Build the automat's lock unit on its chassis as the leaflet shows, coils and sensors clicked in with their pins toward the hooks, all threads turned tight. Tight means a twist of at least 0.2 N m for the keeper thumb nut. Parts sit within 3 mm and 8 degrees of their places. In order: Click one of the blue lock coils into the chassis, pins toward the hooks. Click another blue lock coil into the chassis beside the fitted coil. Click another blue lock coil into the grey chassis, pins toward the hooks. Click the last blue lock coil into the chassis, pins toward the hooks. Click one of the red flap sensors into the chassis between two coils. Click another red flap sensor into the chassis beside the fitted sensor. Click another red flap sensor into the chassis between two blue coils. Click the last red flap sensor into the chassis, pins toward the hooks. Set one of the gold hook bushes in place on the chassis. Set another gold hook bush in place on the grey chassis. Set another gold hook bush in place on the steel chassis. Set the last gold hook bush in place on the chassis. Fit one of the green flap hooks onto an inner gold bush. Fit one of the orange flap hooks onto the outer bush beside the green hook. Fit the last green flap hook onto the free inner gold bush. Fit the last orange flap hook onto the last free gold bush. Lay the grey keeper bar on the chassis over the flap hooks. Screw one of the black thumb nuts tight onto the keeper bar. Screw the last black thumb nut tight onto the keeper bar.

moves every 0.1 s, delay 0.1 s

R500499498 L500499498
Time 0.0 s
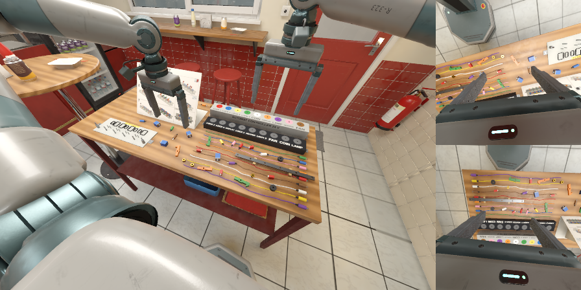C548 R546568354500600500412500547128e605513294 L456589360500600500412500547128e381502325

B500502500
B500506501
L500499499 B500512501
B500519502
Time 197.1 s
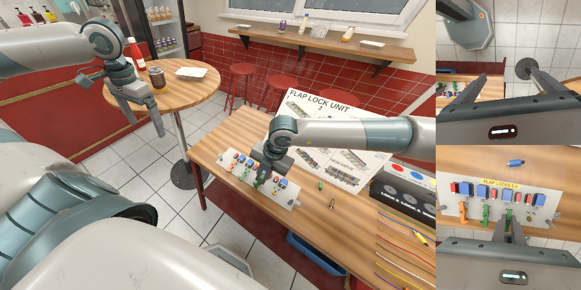C548 R544635323500600500579500439015e621549292 L437588348500600500412500547128e360529314

R501507499e497502502
R501507498
R501506499
R500506499
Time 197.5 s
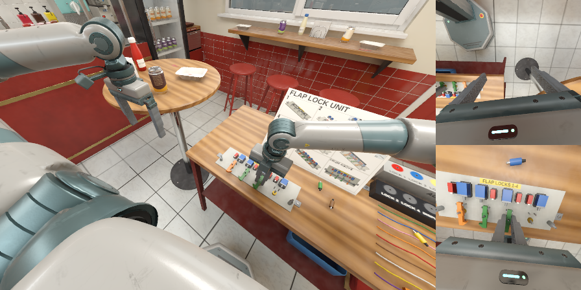C548 R544637323500600500579500439015e621550292 L437588348500600500412500547128e360529314

R500504499
hold
hold
hold
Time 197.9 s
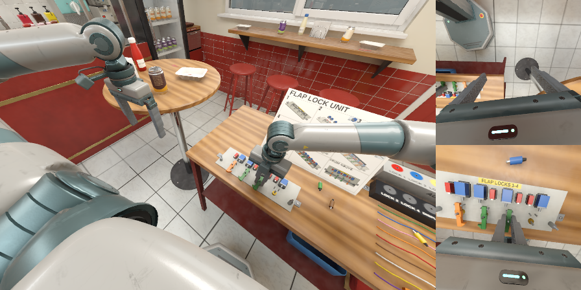C548 R544639323500600500579500439015e621550292 L437588348500600500412500547128e360529314

R501500499500500499510
R501500499500500499508
hold
hold
hold
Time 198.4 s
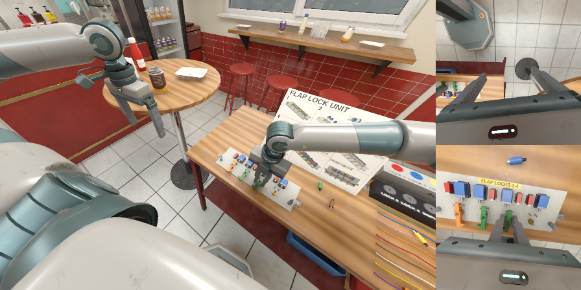C548 R544639323501600500579499439023e620550293 L437588348500600500412500547128e360529314

hold
R500489498501499500507
R503480496501498500500
R517472487500491500500
R535471476500483500500
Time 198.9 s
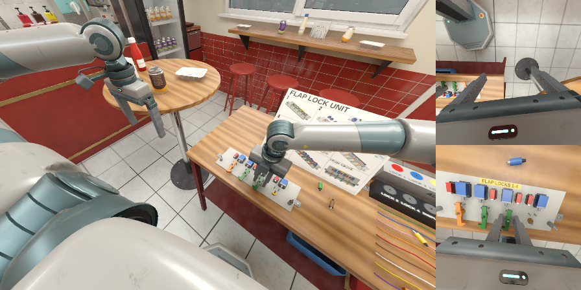C548 R545636322501600501580500440030e622547291 L437588348500600500412500547128e360529314

R553478466500475500500
R564487458500470501500e555489443
R569495455499467500500e556493436
R570498453499466500500e553495430
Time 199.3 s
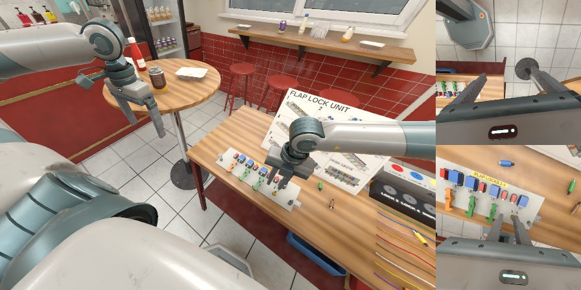C548 R561629313500600501593500463030e639543275 L437588348500600500412500547128e360529314

R570499453499465500500e549498425
R570499452500465500500e547499417
R569499450500465500500e542500412
R567500447500465499500e536501409
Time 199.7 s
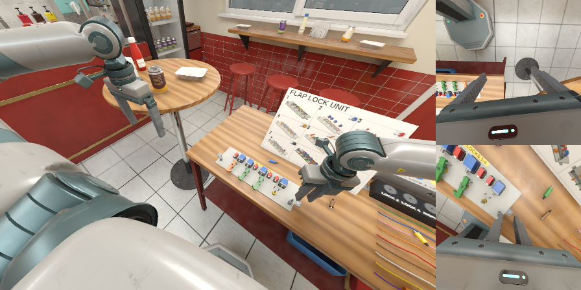C548 R586629297499600501600501504030e655542250 L437588348500600500412500547128e360529314

R564500443499465499500e530503405
R561499440499464499500e522504403
R558500437499464499500e515508399
R555500435500465499500e507509395
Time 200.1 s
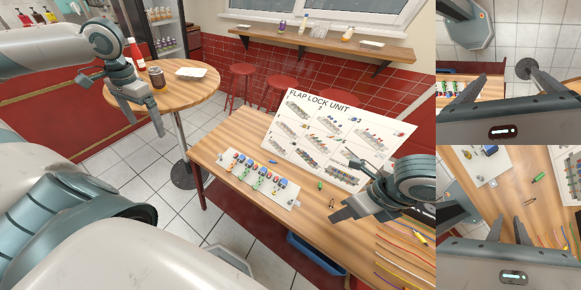C548 R603629282500600501593500537030e663543219 L437588348500600500412500547128e360529314

R553500434500465500500e499511392
R552500433499465500500e491515392
R552500433499465499500
R551502434499465499500
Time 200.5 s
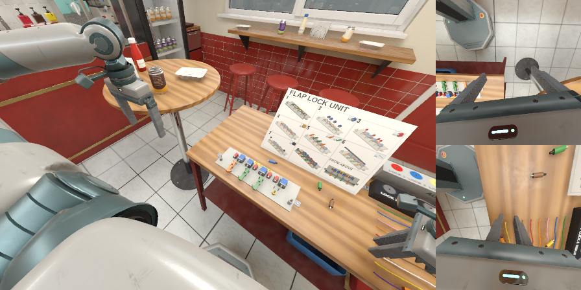C548 R621629262499600501572500569030e662548184 L437588348500600500412500547128e359530314

R546506442499469499500
R537511452499475499500
R524515468499483499500
R513516483
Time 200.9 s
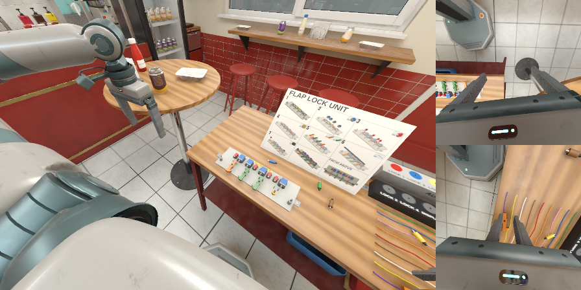C548 R636632243500600500545500590030e654554161 L437588348500600500412500547128e360529315

R505513494
R501509498
hold
hold
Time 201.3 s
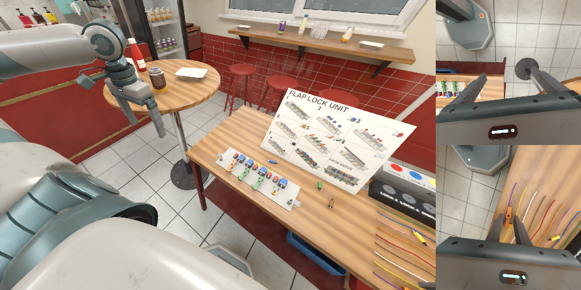C548 R637636242500600500541500591030e653554160 L437588348500600500412500547128e360529314

R500500499
hold
hold
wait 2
R499499500
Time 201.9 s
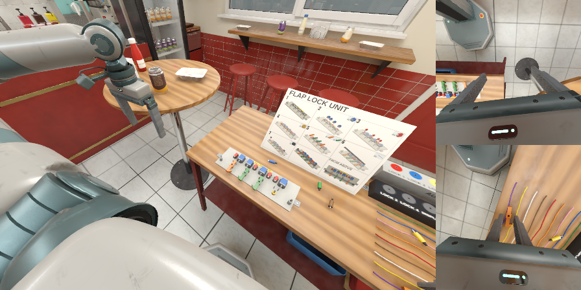C548 R637636242500600500541500591030e653554160 L437588348500600500412500547128e360529315

hold
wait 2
R499507500
R499514500
R499518499
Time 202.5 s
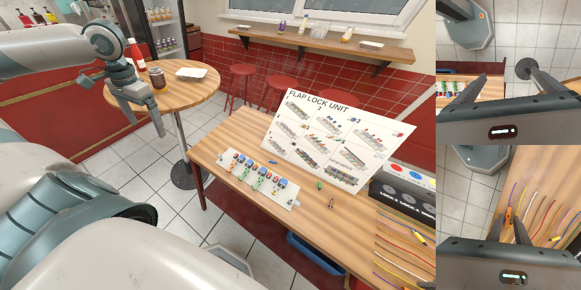C548 R637637242500600500541500591030e654554161 L437588348500600500412500547128e360529315

R500516499
R500512499
R499507499
R499503500501499500500
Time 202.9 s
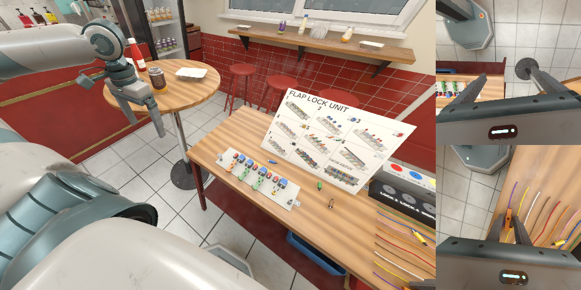C548 R637642242500600500541500591030e654554162 L437588348500600500412500547128e360529315

hold
R500500499
R500500499500500500470
hold
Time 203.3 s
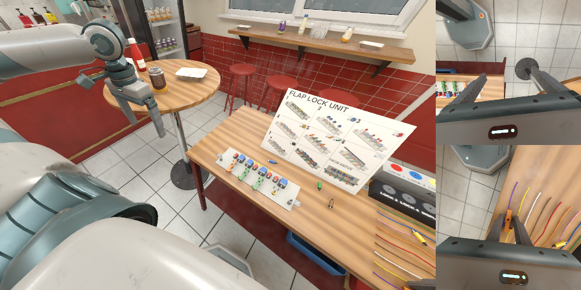C548 R637643242500600500541500591024e654554161 L437588348500600500412500547128e360529315

hold
hold
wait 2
R499490499
R498479501500501500500
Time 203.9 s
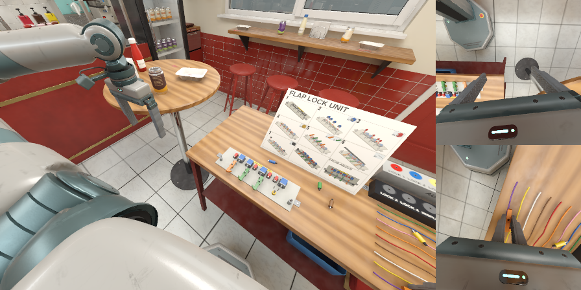C548 R637642242500600500541500591015e654554161 L437588348500600500412500547128e360529315

R492465509500506500500
R483458521500513500500
R470464538500523500500
R460476552500531500500e526480575 Le500500500
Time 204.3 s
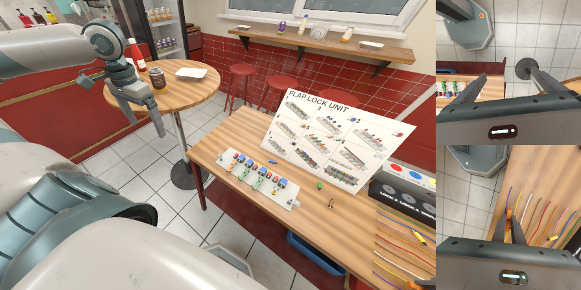C548 R631630250500600500555500584015e656553167 L437588348500600500412500547128e360529315

R453488561500537500500e527477594
R450494565500539501500e521476603
R447496565501540501500e512479607
R445497564501541501500
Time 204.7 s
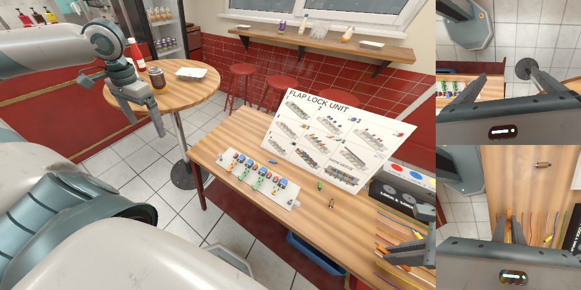C548 R618628267500600499581500559015e664545198 L437588348500600500412500547128e360529314

R442497561501541500500
R440497559501542500500
R436497555501542500500e480492602
R433498551501542501500e473494597
